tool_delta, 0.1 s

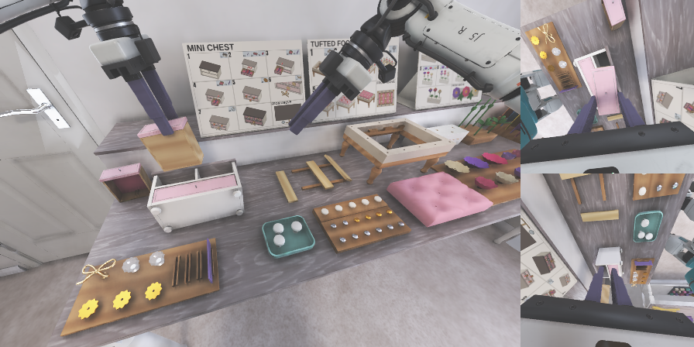R 89 203 403, -56 83 2, -1 2 -100, 17. L -218 192 392, 17 99 1, -10 0 99, 49. Base. Head 0 42. Camera 488, 0 67 74, 100 0 0

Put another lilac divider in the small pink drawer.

R500500500500500500500 L524502508499510480490 B500500500
